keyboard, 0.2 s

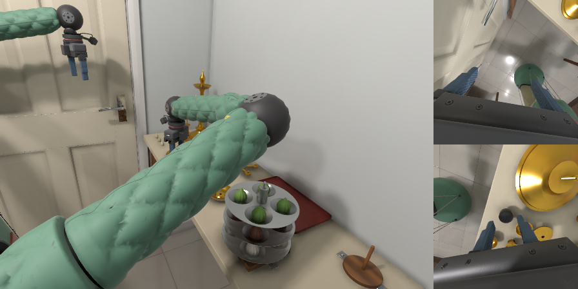R -143 457 903, 0 100 -1, 46 0 89, 46. L -558 164 999, 0 100 0, 73 0 -68, 110. Base. Camera 521, 3 40 91, 100 -6 0

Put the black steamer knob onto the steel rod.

R> f23 L> w1
